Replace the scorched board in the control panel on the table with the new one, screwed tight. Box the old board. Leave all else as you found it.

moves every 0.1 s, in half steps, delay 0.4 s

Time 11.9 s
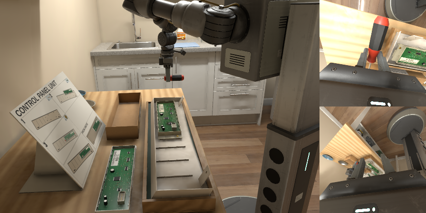C523 R577559609457585468583523449045e669491623 L507596571500600500503500400028e476497527

R476490498486518504500
hold
R500498500
R500500500500500500500
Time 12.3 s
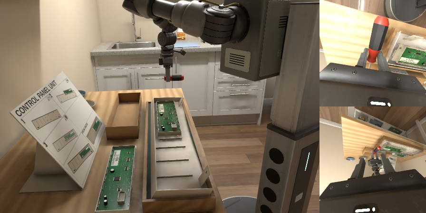C523 R561553608442573463556503417045e665498625 L507596571500600500503500400028e476497527

hold
R501500498 B500500504
B500500512
B500500521
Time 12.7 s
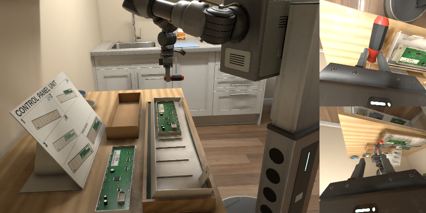C523 R559552608439571464551500414045e665499626 L507596571500600500503500400028e476497527

R496498498 B500500529
B500500536
R496500498 L497500496 B500500544
B500500551
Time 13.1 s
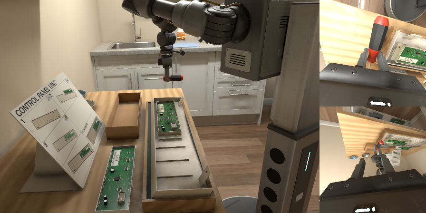C523 R555552606440570461554500416045e660499627 L504596568500600500506500400028e475497523

B500500557
B500500563
R499500497 B500500568
L499498497 B500500573
